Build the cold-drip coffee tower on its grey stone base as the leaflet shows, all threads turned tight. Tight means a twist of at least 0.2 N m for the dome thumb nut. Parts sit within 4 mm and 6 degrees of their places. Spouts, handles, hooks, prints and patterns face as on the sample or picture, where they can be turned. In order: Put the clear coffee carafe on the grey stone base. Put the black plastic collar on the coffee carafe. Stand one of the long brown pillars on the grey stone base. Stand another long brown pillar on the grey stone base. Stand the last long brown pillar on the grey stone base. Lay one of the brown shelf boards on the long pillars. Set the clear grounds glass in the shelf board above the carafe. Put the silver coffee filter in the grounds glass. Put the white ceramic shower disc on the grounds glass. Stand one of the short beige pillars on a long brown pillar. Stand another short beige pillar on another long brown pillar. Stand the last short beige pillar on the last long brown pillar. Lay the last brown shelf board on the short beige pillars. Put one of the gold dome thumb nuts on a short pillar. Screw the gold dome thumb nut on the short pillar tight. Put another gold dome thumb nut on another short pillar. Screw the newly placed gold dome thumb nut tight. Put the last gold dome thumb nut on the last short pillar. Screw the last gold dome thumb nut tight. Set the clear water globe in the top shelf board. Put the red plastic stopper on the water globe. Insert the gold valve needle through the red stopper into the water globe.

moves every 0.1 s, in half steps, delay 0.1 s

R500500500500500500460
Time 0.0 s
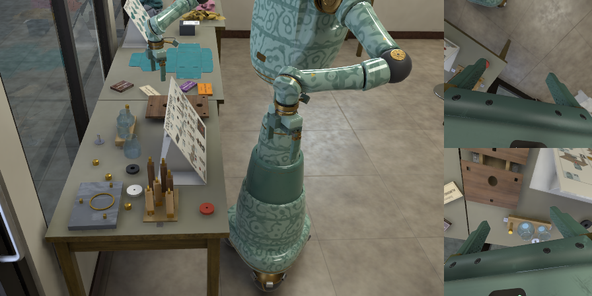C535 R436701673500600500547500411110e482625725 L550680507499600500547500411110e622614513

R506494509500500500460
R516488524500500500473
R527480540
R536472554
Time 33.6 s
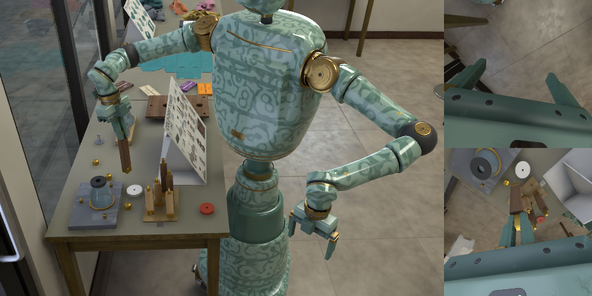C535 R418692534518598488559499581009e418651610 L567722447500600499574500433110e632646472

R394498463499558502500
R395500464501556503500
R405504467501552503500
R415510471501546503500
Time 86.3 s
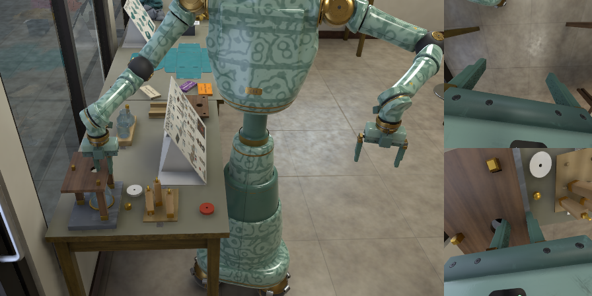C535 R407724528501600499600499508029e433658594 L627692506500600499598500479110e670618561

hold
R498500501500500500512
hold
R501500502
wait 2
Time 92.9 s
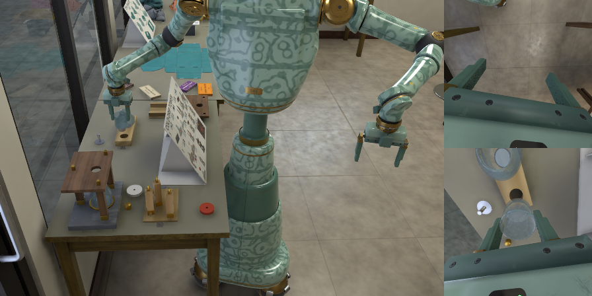C535 R400728624499600501600501493055e454652668 L627692506500600499598500479110e670618561

R497428420499504498500
R497428415500504500500e448490476
R497428415500506500500
R498430417499506498500
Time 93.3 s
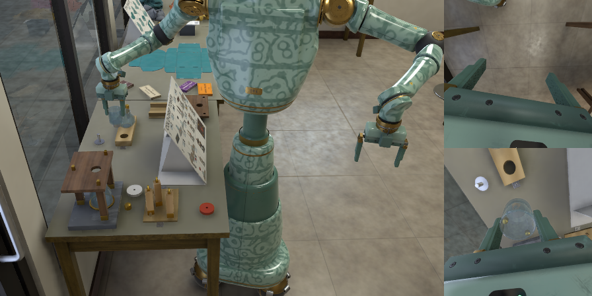C535 R399712607499600501599501490055e443649664 L627692506500600499598500479110e670618561

R498432417499506498500
R499434414500506500500
R499438410500506500500e429470445
R497446406
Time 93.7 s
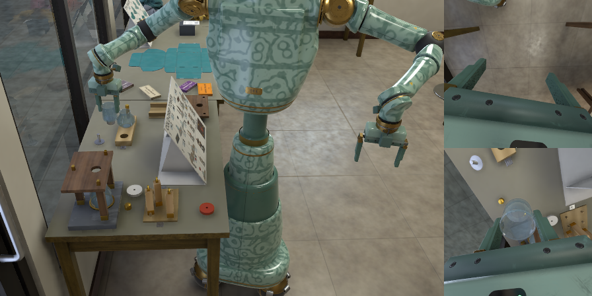C535 R399700590500600501599501486055e431644657 L627692506500600499598500479110e670618561

R498456401499504498500
R498468396497506499500e441466416
R499478394497508499500e455478408
R498490392498506501500e469492401
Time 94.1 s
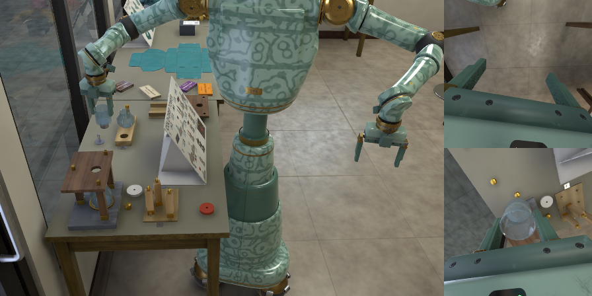C535 R399691566500600501598500481055e414635636 L627692506500600499598500479110e670618561

R496500393498506501500e489516397
R495508391497506499500e508534393
R499512389497504499500e522540386
R501514388498504501500
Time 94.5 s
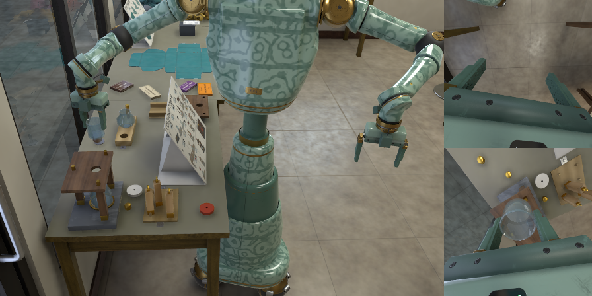C535 R398692546501600501597500476055e413639618 L627692506500600499598500479110e670618561

R503520392498504501500
R501532406
R504540427498502501500
R503538460
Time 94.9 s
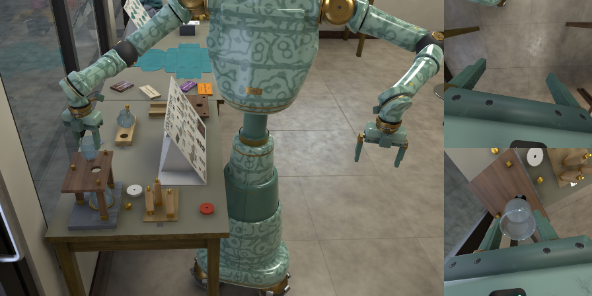C535 R397699523501600502596500473055e422644590 L627692506500600499598500479110e670618561

R503530485
R504516498
R503506501
hold
